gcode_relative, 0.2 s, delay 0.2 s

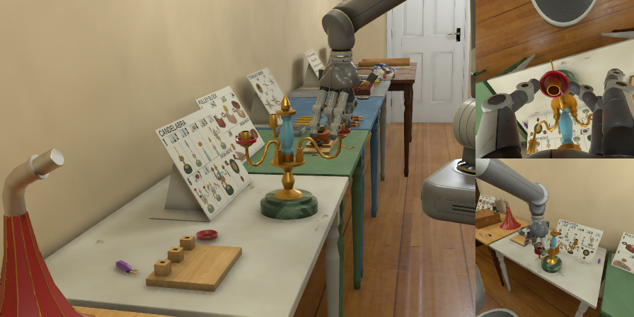R 457 -45 1058, 4 -1 -100, 1 100 -1, 50, tips 0 -39 176, 30 101 174, 0 35 178, -30 95 177. Base. Camera -277 1436 1374, 58 -78 -24, -81 -58 -5

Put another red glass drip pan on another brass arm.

G91 G1 X0.1 Y-0.3 Z-0.5 A0.0 B0.0 C0.0 S35.6
